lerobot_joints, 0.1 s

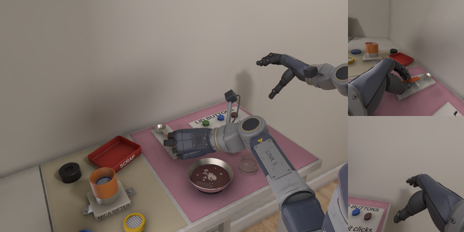R joints -72 10 104 108 41 -38 -24, 540 -310 937, 72 19 -67, 67 -41 61, 96, tips 15 -12 123, 21 106 124, 4 106 125, -13 107 122, -28 104 102. L joints -48 23 15 69 -73 -63 130, 603 29 852, 77 -15 -62, -37 -89 -25, 8, tips 15 -35 124, 23 -56 125, 7 -59 126, -10 -41 59, -21 -41 54. Torso joints 575. Base. Camera 87 460 1358, 65 -54 -53, -67 -73 -7
{"right_j1.pos": -72.4, "right_j2.pos": 9.8, "right_j3.pos": 104.1, "right_j4.pos": 108.1, "right_j5.pos": 41.4, "right_j6.pos": -37.9, "right_j7.pos": -23.9, "right_grip.pos": 100, "right_thumb_x.pos": 15.0, "right_thumb_y.pos": -12.0, "right_thumb_z.pos": 123.1, "right_index_x.pos": 21.1, "right_index_y.pos": 105.7, "right_index_z.pos": 124.2, "right_middle_x.pos": 4.0, "right_middle_y.pos": 106.3, "right_middle_z.pos": 125.3, "right_ring_x.pos": -12.5, "right_ring_y.pos": 106.7, "right_ring_z.pos": 121.6, "right_little_x.pos": -28.1, "right_little_y.pos": 104.4, "right_little_z.pos": 102.2, "left_j1.pos": -48.3, "left_j2.pos": 23.2, "left_j3.pos": 15.0, "left_j4.pos": 69.3, "left_j5.pos": -72.6, "left_j6.pos": -63.3, "left_j7.pos": 129.8, "left_grip.pos": 8, "left_thumb_x.pos": 15.2, "left_thumb_y.pos": -34.7, "left_thumb_z.pos": 124.4, "left_index_x.pos": 22.9, "left_index_y.pos": -55.6, "left_index_z.pos": 124.9, "left_middle_x.pos": 6.8, "left_middle_y.pos": -58.9, "left_middle_z.pos": 125.7, "left_ring_x.pos": -10.1, "left_ring_y.pos": -41.3, "left_ring_z.pos": 58.9, "left_little_x.pos": -21.5, "left_little_y.pos": -40.9, "left_little_z.pos": 53.8, "t1.pos": 574.9, "forward.pos": 0.0, "left.pos": 0.0, "turn_left.pos": 0.0}

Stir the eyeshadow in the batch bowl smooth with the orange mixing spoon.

{"right_j1.pos": -72.3, "right_j2.pos": 9.8, "right_j3.pos": 104.1, "right_j4.pos": 108.1, "right_j5.pos": 41.4, "right_j6.pos": -37.9, "right_j7.pos": -23.9, "right_grip.pos": 100, "right_thumb_x.pos": 14.9, "right_thumb_y.pos": -12.0, "right_thumb_z.pos": 123.1, "right_index_x.pos": 21.1, "right_index_y.pos": 105.6, "right_index_z.pos": 124.3, "right_middle_x.pos": 3.9, "right_middle_y.pos": 106.3, "right_middle_z.pos": 125.3, "right_ring_x.pos": -12.6, "right_ring_y.pos": 106.7, "right_ring_z.pos": 121.6, "right_little_x.pos": -28.2, "right_little_y.pos": 104.3, "right_little_z.pos": 102.2, "left_j1.pos": -48.3, "left_j2.pos": 23.2, "left_j3.pos": 15.1, "left_j4.pos": 69.3, "left_j5.pos": -72.5, "left_j6.pos": -63.4, "left_j7.pos": 129.7, "left_grip.pos": 7, "left_thumb_x.pos": 15.2, "left_thumb_y.pos": -34.7, "left_thumb_z.pos": 124.4, "left_index_x.pos": 22.9, "left_index_y.pos": -55.8, "left_index_z.pos": 125.0, "left_middle_x.pos": 6.8, "left_middle_y.pos": -58.9, "left_middle_z.pos": 125.7, "left_ring_x.pos": -10.5, "left_ring_y.pos": -41.5, "left_ring_z.pos": 58.8, "left_little_x.pos": -21.3, "left_little_y.pos": -40.2, "left_little_z.pos": 54.1, "t1.pos": 574.9, "forward.pos": 0.0, "left.pos": 0.0, "turn_left.pos": 0.0}
